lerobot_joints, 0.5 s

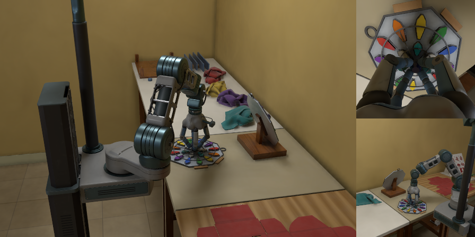R joints 50 -106 29 103 0 49 -116, 389 199 43, 0 0 -100, -99 15 0, 24, tips 0 -22 157, 22 0 158, 0 22 157, -21 0 157. Torso joints 583. Base. Camera 20 -1304 884, 17 89 -42, 98 -19 0
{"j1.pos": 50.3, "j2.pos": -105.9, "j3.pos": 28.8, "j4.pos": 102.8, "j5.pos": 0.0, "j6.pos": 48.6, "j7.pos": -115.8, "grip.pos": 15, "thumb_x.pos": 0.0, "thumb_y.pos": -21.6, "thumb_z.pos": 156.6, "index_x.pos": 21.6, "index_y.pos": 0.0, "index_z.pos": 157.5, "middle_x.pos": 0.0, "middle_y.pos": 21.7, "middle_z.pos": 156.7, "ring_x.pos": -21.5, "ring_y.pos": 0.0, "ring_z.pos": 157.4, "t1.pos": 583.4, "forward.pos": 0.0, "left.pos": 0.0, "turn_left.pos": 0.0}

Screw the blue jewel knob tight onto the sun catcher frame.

{"j1.pos": 53.1, "j2.pos": -108.3, "j3.pos": 30.2, "j4.pos": 100.4, "j5.pos": -0.2, "j6.pos": 49.6, "j7.pos": -48.7, "grip.pos": 6, "thumb_x.pos": 0.0, "thumb_y.pos": -13.3, "thumb_z.pos": 153.3, "index_x.pos": 5.9, "index_y.pos": 0.0, "index_z.pos": 149.6, "middle_x.pos": 0.0, "middle_y.pos": 8.0, "middle_z.pos": 150.3, "ring_x.pos": -6.0, "ring_y.pos": 0.0, "ring_z.pos": 150.2, "t1.pos": 583.4, "forward.pos": 0.1, "left.pos": 0.0, "turn_left.pos": 0.0}
